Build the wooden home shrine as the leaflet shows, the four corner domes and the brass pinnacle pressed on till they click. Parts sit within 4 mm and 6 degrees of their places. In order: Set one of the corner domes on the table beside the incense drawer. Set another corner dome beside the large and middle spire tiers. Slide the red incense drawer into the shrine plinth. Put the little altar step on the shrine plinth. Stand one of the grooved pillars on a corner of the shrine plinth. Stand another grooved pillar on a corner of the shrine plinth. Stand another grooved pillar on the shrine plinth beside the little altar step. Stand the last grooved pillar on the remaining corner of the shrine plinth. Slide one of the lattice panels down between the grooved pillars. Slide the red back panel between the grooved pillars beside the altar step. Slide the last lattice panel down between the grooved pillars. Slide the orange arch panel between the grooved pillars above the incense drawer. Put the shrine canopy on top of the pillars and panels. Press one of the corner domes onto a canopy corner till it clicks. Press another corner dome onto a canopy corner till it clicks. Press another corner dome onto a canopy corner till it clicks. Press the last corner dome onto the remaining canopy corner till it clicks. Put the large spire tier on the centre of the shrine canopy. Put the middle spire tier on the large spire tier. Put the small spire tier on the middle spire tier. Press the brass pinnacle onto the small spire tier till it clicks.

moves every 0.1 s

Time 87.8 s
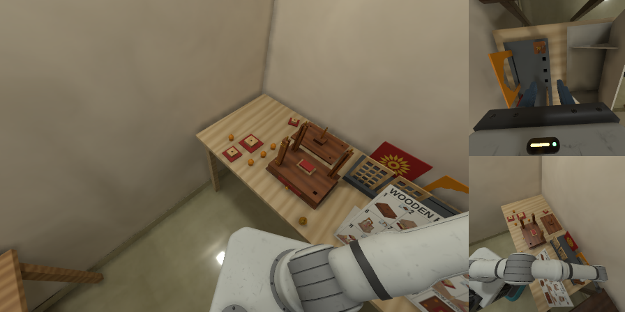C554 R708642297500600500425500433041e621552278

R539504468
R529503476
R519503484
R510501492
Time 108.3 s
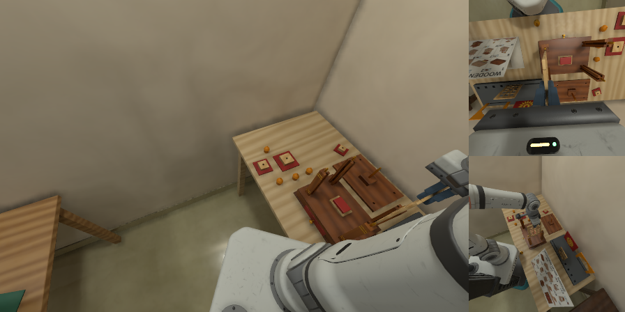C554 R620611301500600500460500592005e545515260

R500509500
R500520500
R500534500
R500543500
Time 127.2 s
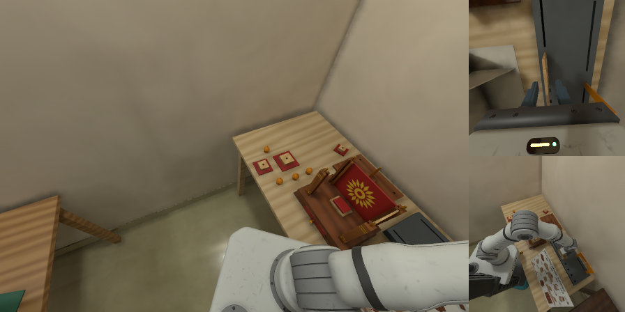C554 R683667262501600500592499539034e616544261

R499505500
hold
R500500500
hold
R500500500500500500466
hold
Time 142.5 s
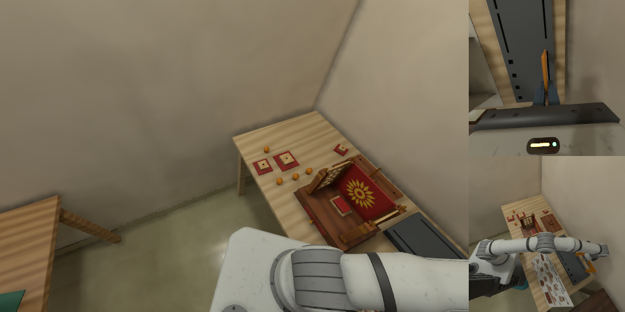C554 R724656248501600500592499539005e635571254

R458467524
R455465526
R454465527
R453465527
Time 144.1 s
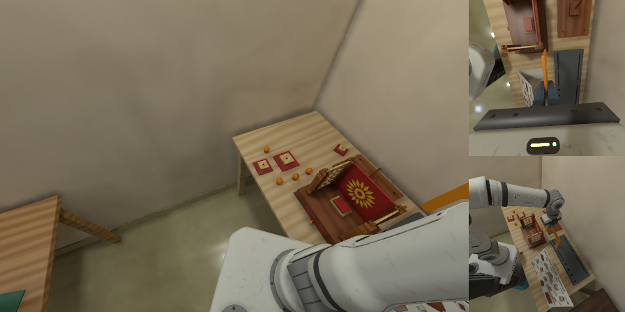C554 R645600295502600500592498539005e560516265

R446491533
R445497533
R445499533
R445499533
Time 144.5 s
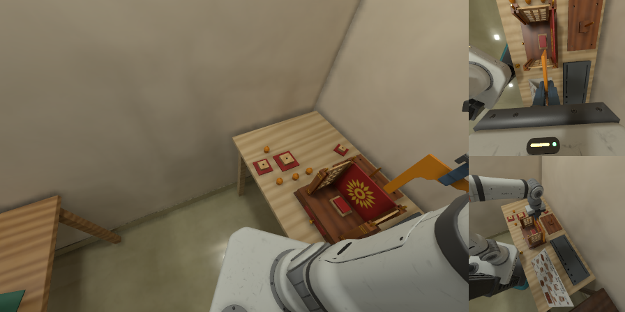C554 R621598309502600500592498539005e545515260

R445500533
R446501533
R450502531
R457503526
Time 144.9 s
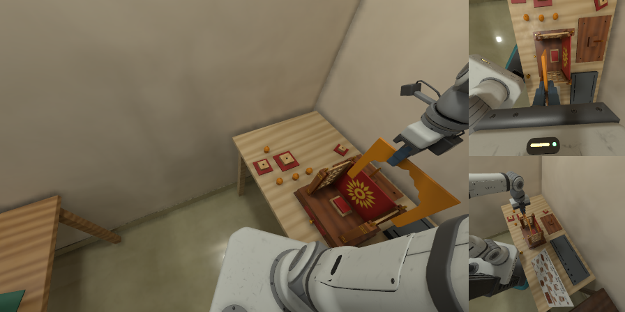C554 R601598321502600500592498539005e540515254

R472508517
R486511510
R495509505
R499503502
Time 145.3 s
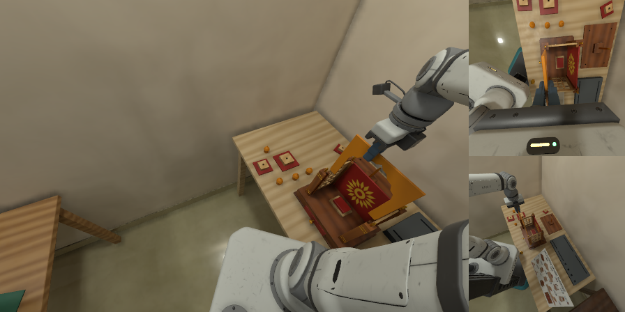C554 R590602327501600500592499539005e540515253

hold
hold
hold
hold
R500501500
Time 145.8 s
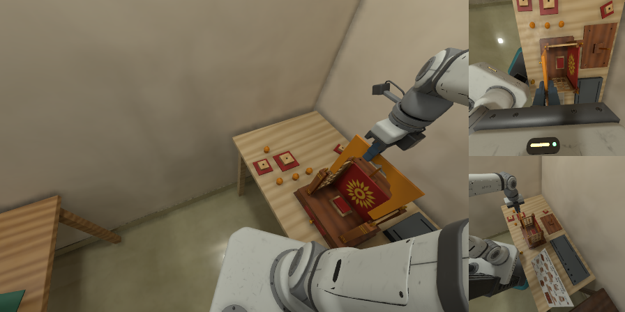C554 R590602327501600500592499539005e541515254

R500503500
R501505500
R501505500
R500505500
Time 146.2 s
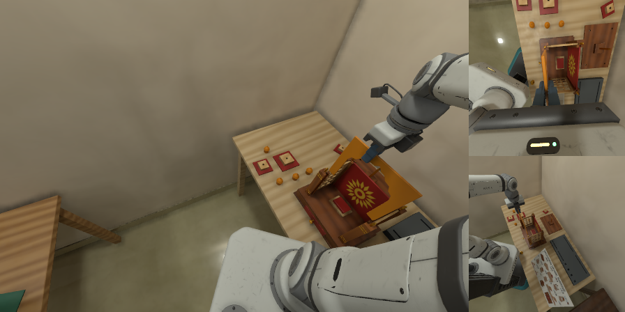C554 R591604327501600500592499539005e541515254

R499505500
R500505500
R500505500
R500505500
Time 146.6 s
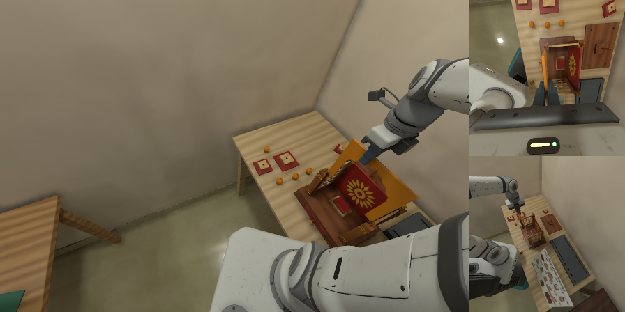C554 R591607327501600500592499539005e542515255

R500505500
R500505500
R500505499
R500505499
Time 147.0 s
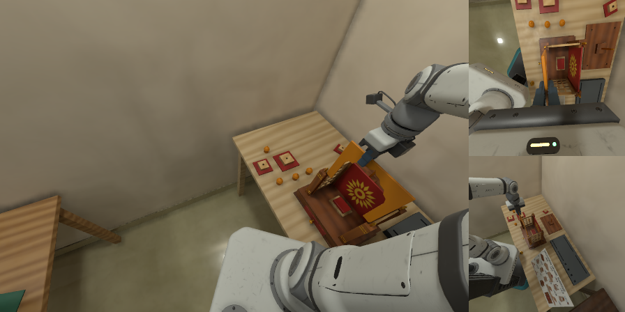C554 R591609327501600500592499539005e542515256

R500505500
R500505500
R500505500
R500504500
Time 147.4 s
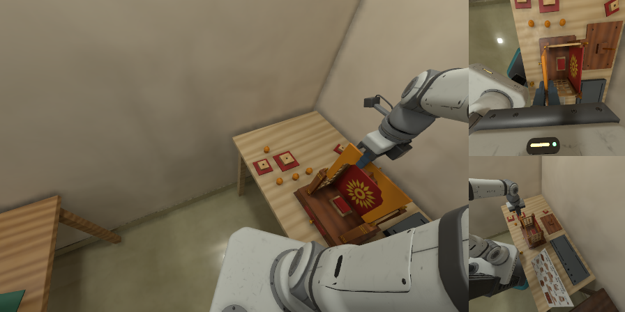C554 R591611327501600500592499539005e543515256

hold
hold
hold
R500509500
R500521500
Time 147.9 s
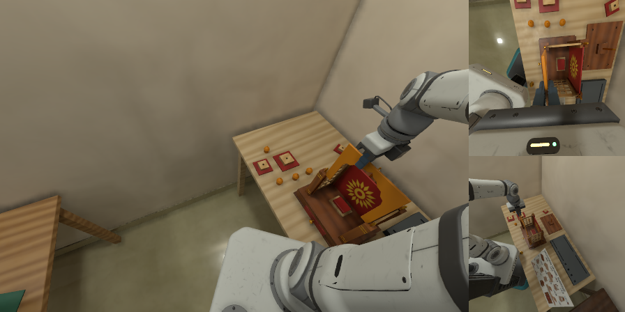C554 R591613327501600501592499539005e543515257

R500534500
R500543500
R500548500500501500500
R500549500
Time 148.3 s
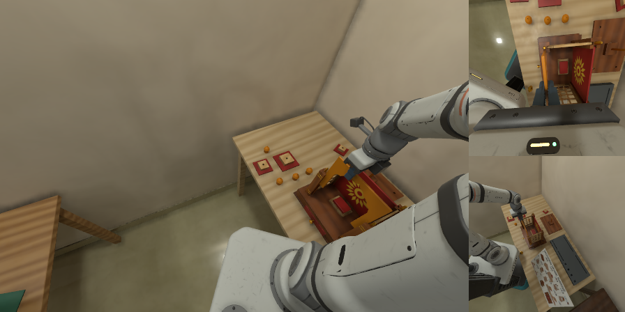C554 R591628327501600500592499539005e549515266

R500548500
R500544499
R500535499
R500525500
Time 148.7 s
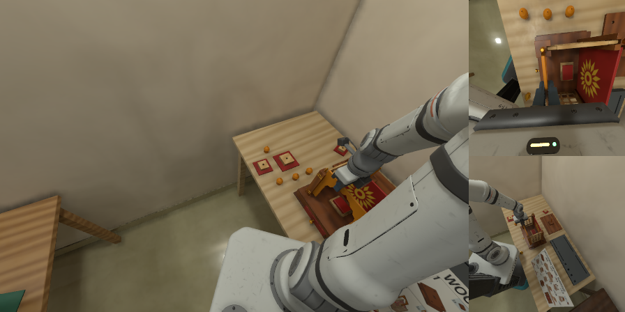C554 R591649327501600500592499539005e558518279

R500517500
R500511500
R500505500
hold
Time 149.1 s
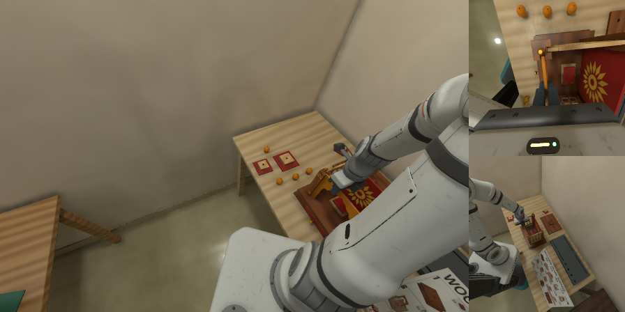C554 R591655328501600501592499539005e561519284

hold
R500500500
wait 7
R500500500500500500535
hold
hold
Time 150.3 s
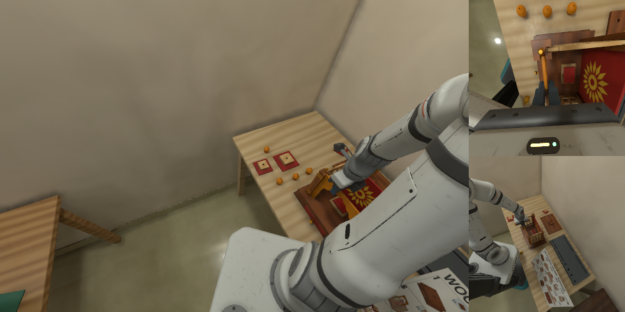C554 R591655328501600500592499539011e561519284

hold
hold
hold
hold
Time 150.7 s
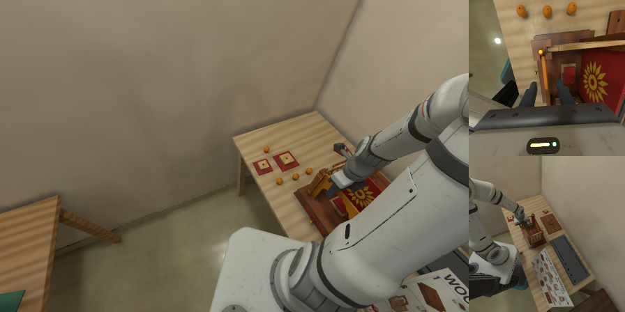C554 R591655328501600500592499539040e561519284

hold
R500497500
R500487500
R501477500500499500500
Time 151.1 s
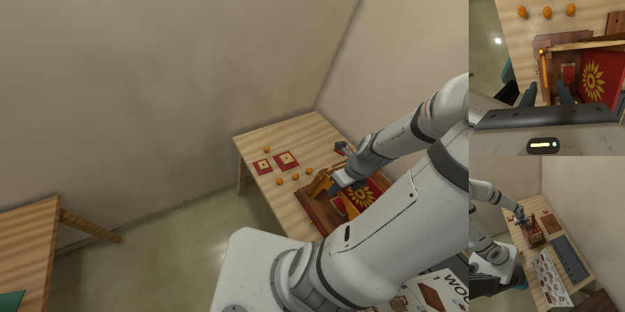C554 R591651327501600500592499539040e560519282

R504473502500497500500
R512474506500493500500
R526480514500484500500
R540486521500476500500
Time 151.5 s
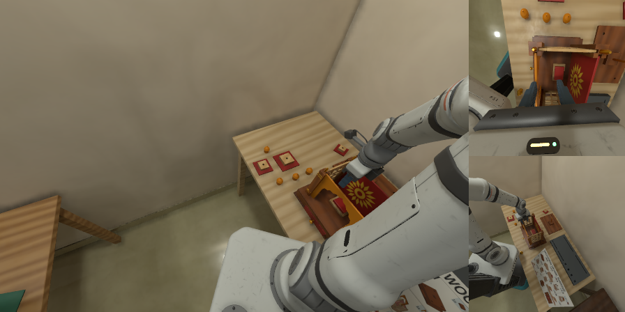C554 R599641332501600501584499554040e558517277

R548493526499471500500
R552497528500469500500
R552500528500468500500
R552504527500468499500
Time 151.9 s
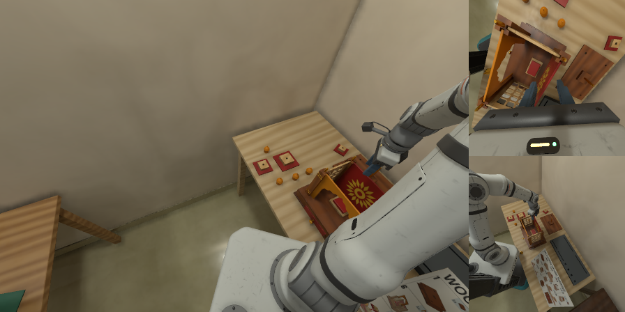C554 R621640343500600500551500586040e570522288

R551513527500469499500
R549522526500470500500
R547531524500472500500
R544537523501473499500
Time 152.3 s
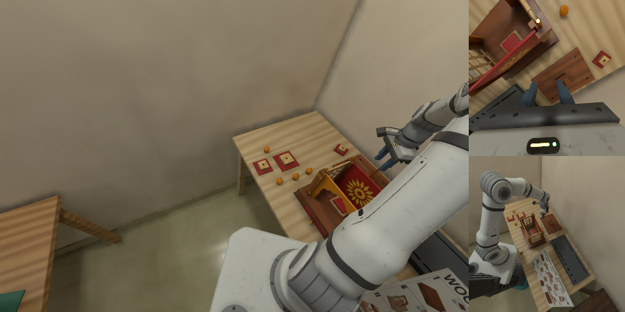C554 R642650354500600499510501599040e587534301

R543539523501474499500
R542538523501475499500
R539536521500476500500
R534531518500479500500
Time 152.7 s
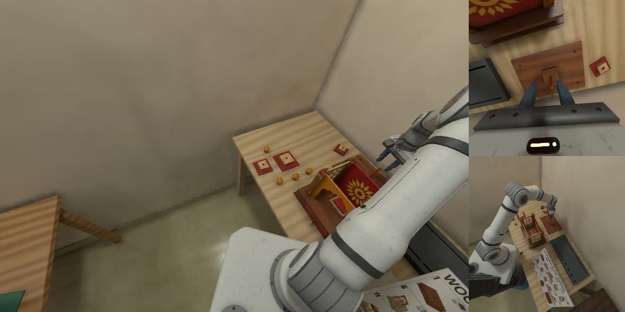C554 R659666363500600499474501596040e602551311

R525523514501484499500
R516515509501490499500
R507506504501495499500
hold
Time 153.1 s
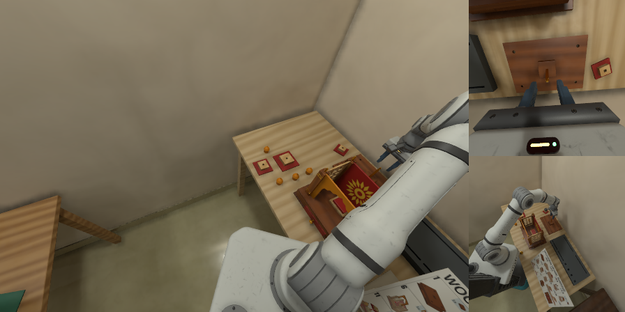C554 R665671366501600500461500592040e608560315

R500500500
hold
R500502500
R499508500
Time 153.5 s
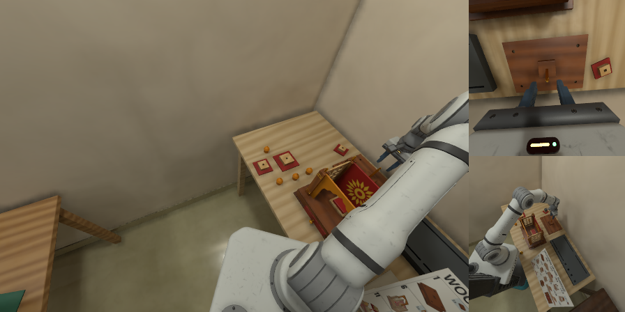C554 R666672366501600501461500592040e608560315

R499517500
R500527500
R500533500
R500534499
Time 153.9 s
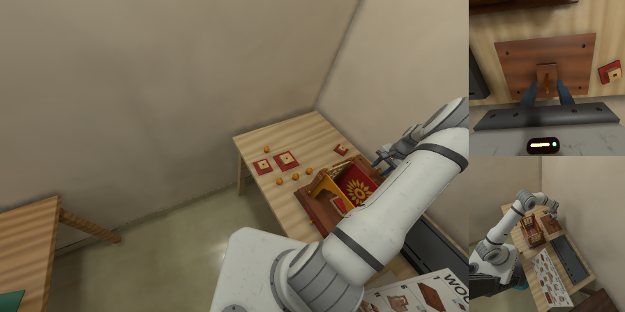C554 R665684366501600500461500592040e610566318

R500531500
R500523500
R500514500
R500506499
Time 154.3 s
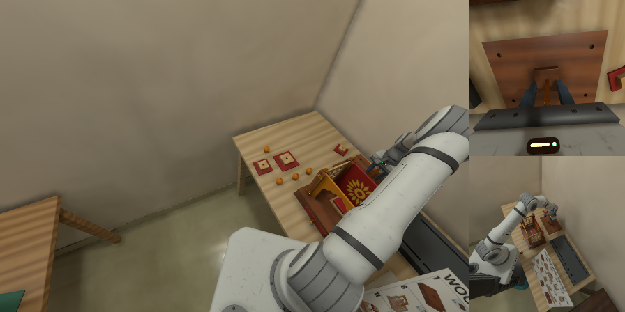C554 R665693366501600500461500592040e613573320

hold
R500500500
hold
R500499500500500500460
R500499500
hold
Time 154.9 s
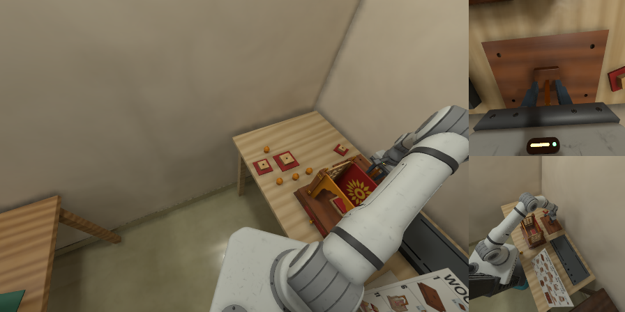C554 R665693366501600500461500592030e613573320

hold
hold
hold
hold
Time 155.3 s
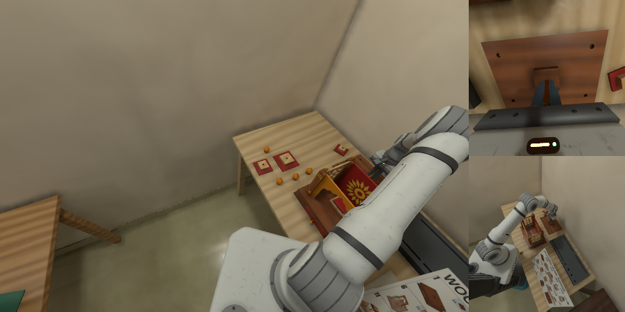C554 R665693366501600500461500592008e613573320

hold
R499497499
R498487499
R497473497
R493457494
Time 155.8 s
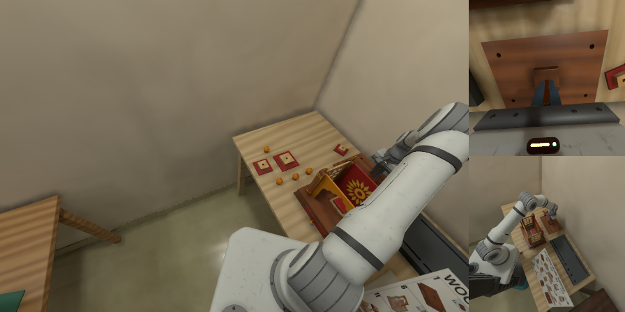C554 R664688366501600500461500592008e611569318

R488445491
R486440491
R485440490
R486440489
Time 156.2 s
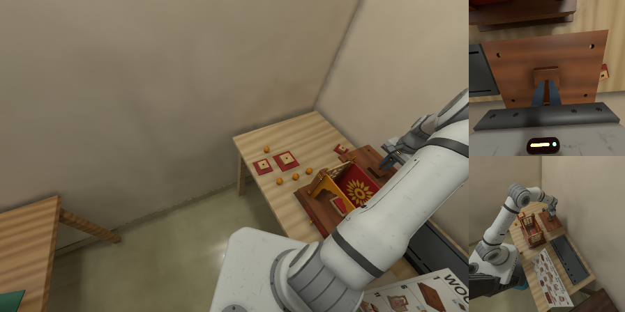C554 R659665362501600500461500592008e603552311

R486439489
R485439490
R485440490
R483441488
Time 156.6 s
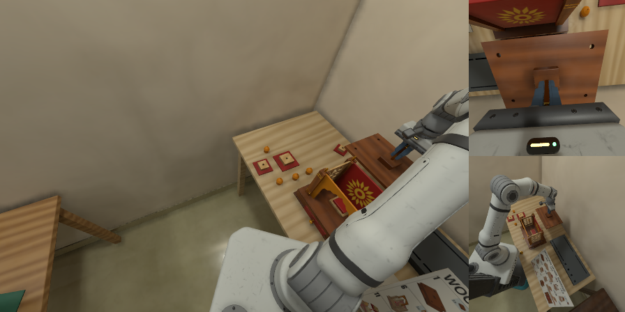C554 R653640357501600500461500592008e592537302

R479445485
R470457478
R461471472
R454485467
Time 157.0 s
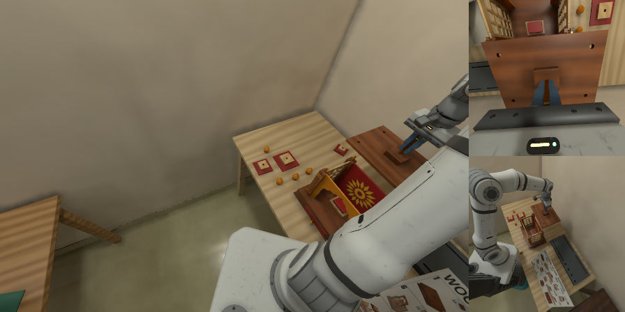C554 R640622348501600501462500592008e578525290

R451494464
R451498463
R452498465
R456499469
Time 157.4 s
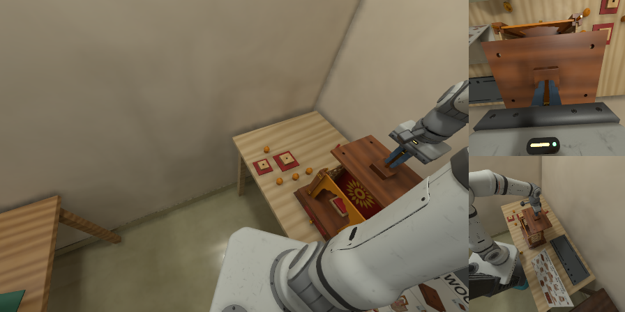C554 R622621335501600501461500592008e561518275

R464501474
R478506483
R490509492
R498507499
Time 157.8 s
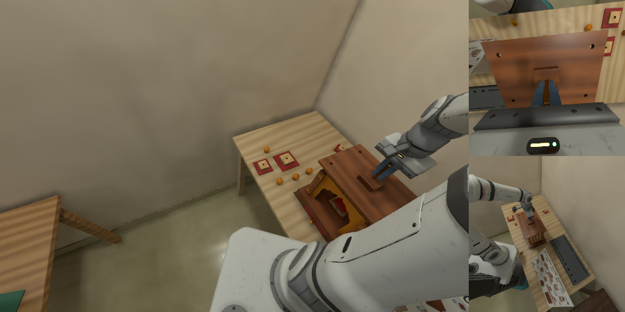C554 R609624325501600501461500592008e554516269

hold
R500498500
hold
hold
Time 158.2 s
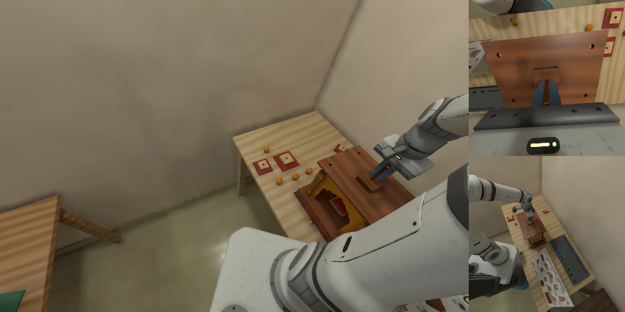C554 R609625325501600500461500592008e554516269

R500500500
R500503500500499500500
R499504500
R499503500
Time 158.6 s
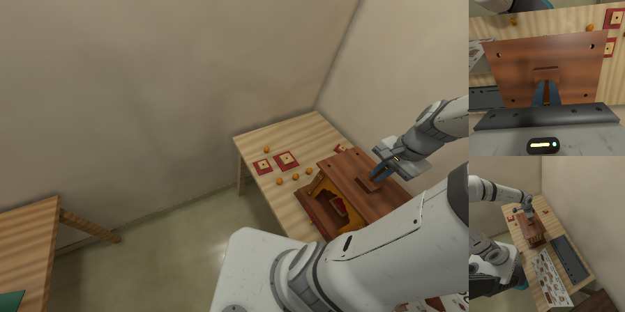C554 R609626325501600500461500592008e554516270

R500503499
R500503499
R500504500
R500503500
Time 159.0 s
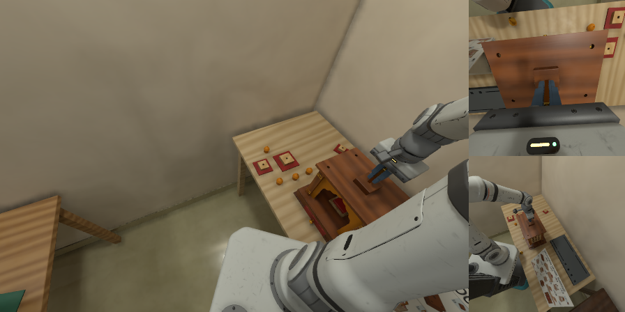C554 R609628325501600500461500592008e555516271

R500503500
R500503499
R499503500
R500503500
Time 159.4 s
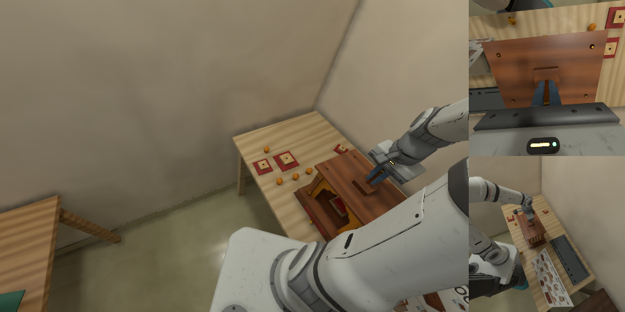C554 R609631325501600500461500592008e556516272

R500503500
R500504499
R500504500
R500503500
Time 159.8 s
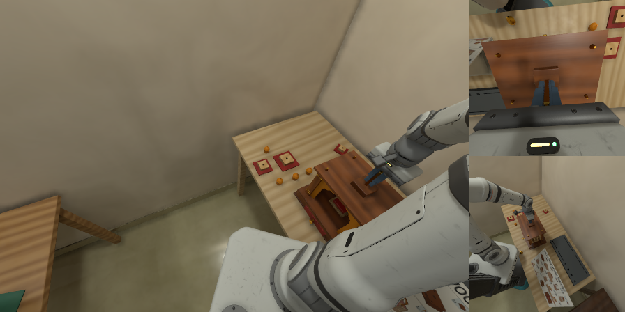C554 R609633325501600500461500592008e558517273

hold
hold
hold
R500498500
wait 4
R500500500500500500540
R500500500500500500540
R500500500500500500540
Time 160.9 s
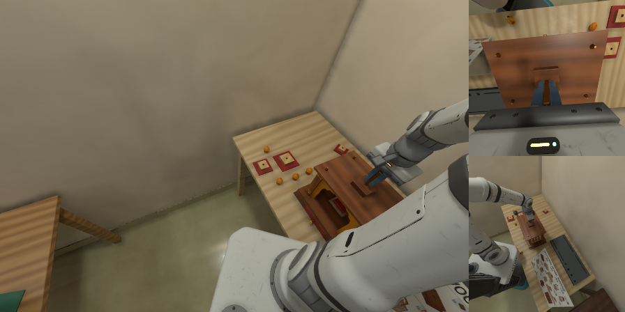C554 R609633326501600500461500592013e558517273

R500500500500500500540
R500500500500500500538
hold
hold
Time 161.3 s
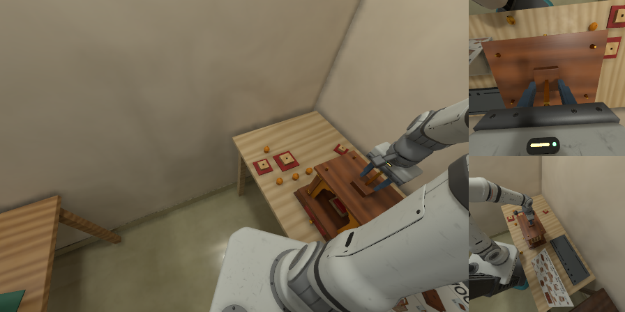C554 R609633326501600500461500592045e558517273

hold
hold
hold
R500494499
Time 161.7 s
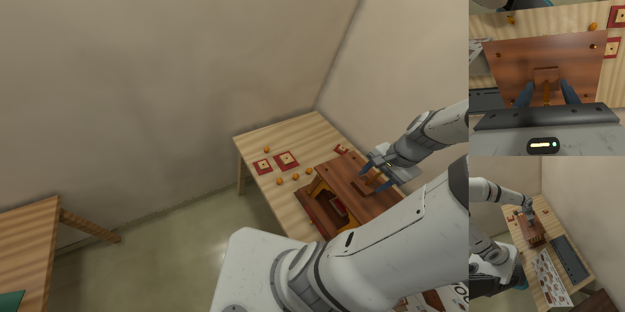C554 R609633325501600500461500592056e558517273

R500484499
R499472500
R499460500
R498458502
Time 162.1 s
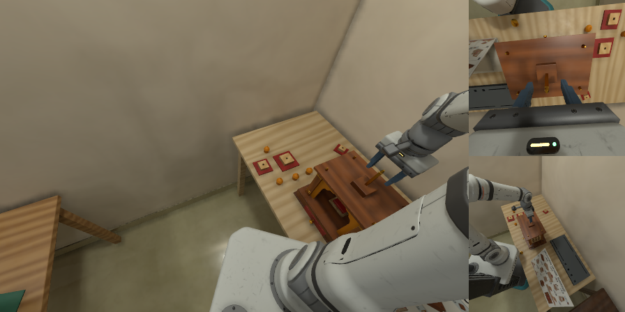C554 R609622325501600500461500592056e553516268

R495465507
R488477517
R479487531499501500500
R472500541
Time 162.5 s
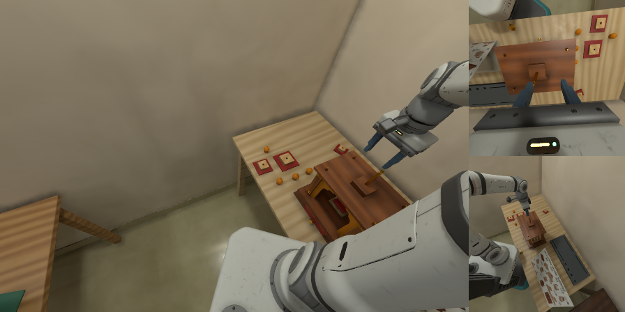C554 R602610335502600500462501592056e550515266

R470516544500501501500
R470529542
R471537540501501500500
R472540539501501500500
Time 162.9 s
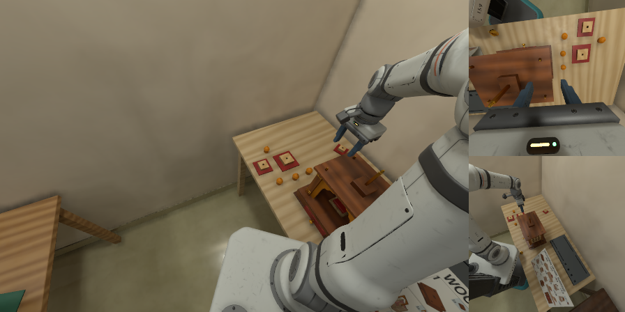C554 R589623353501600500463501593056e554517278

R473541539
R475543536
R479549529501501500500
R486555520
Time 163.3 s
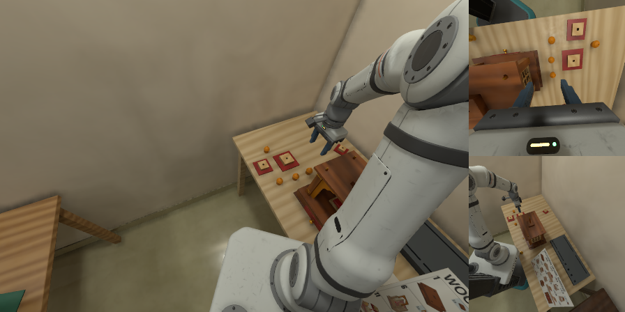C554 R579642367501600500464500593056e557523297

R493560511
R497562504
R498562502
R498559502
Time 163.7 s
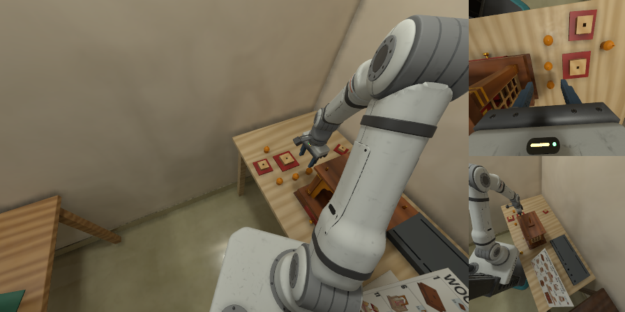C554 R578669370501600500464500593056e561533315

R498554502
R499545501
R499532501
R499519501
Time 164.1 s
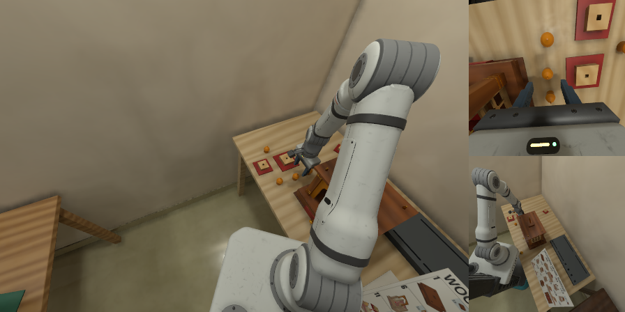C554 R577685370501600500464500593056e565545328

R500507500
hold
hold
hold
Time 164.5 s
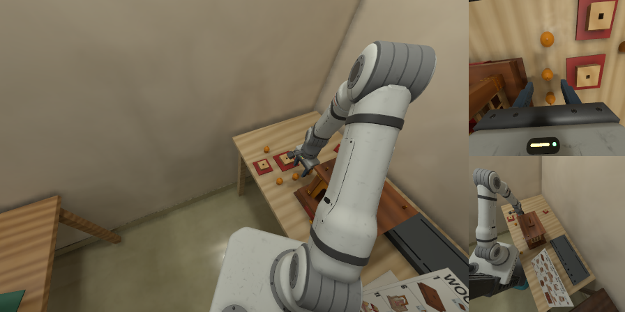C554 R577687371501600501464500593056e565546329

R500506500
R500514500
R500522501
R500527501
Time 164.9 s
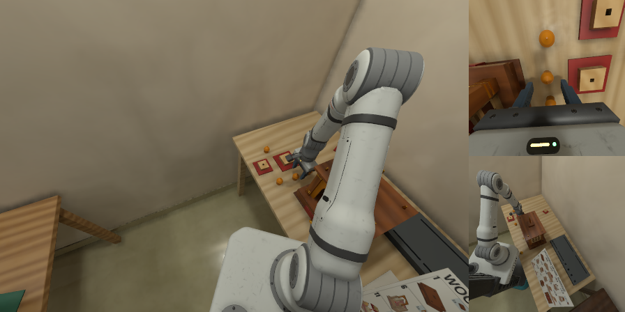C554 R577693371501600501464500593056e566550333

R500527500
R500524499
R500518500
R500512500
